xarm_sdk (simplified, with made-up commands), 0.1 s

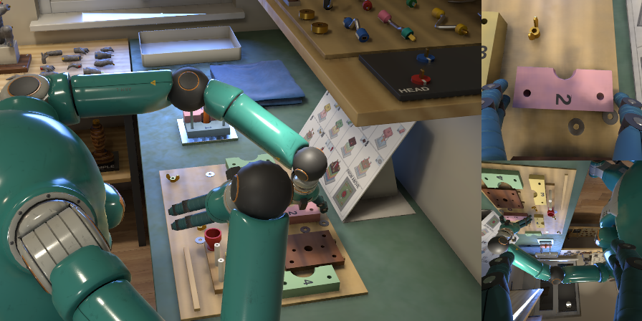R 302 -243 332, 8 76 -64, -100 10 -1, 126, tips 0 -75 146, 12 74 147, -12 74 147. L 601 61 32, 11 47 -87, 97 -24 -1, 126, tips 0 80 142, 12 -79 144, -12 -79 144. Base. Camera 27 -945 877, 34 78 -52, 91 -40 0
right.set_servo_cartesian([302.4, -242.9, 331.8, -179.5, 50.1, -95.2])
right.set_gripper_position(850)
right.move_thumb(0.0, -74.9, 145.6)
right.move_index(11.5, 73.7, 146.7)
right.move_middle(-11.5, 73.7, 146.7)
left.set_servo_cartesian([601.1, 61.1, 32.5, -179.4, -29.0, 75.6])
left.set_gripper_position(850)
left.move_thumb(0.0, 79.9, 142.3)
left.move_index(11.5, -78.8, 144.2)
left.move_middle(-11.5, -79.0, 143.8)
base.move(0.0, 0.0, 0.0)

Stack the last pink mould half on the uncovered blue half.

right.set_servo_cartesian([302.3, -242.9, 332.0, -179.4, 50.1, -95.2])
right.move_index(11.5, 73.6, 146.8)
right.move_middle(-11.5, 73.6, 146.8)
left.set_servo_cartesian([601.1, 61.1, 28.5, -179.5, -29.0, 75.6])
left.move_thumb(0.0, 80.1, 142.2)
left.move_index(11.5, -79.1, 144.1)
left.move_middle(-11.5, -79.0, 144.2)
base.move(0.0, 0.2, 0.0)
